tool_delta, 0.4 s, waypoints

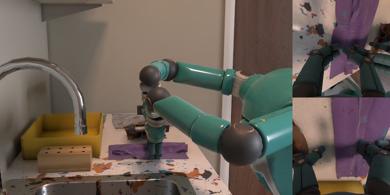R 14 389 1221, 1 100 1, 11 1 -99, 82, tips 0 -50 145, 12 50 146, -12 49 146. L 19 392 1126, -6 85 53, -9 -53 84, 5, tips 0 12 145, 12 -10 146, -12 -10 146. Base. Camera 412, 0 18 98, 100 1 0

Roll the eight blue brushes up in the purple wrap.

R500500501501500499501t500499500i500500500m500500500 L500499501500500500501t500500500i500500500m500499500 B500500500
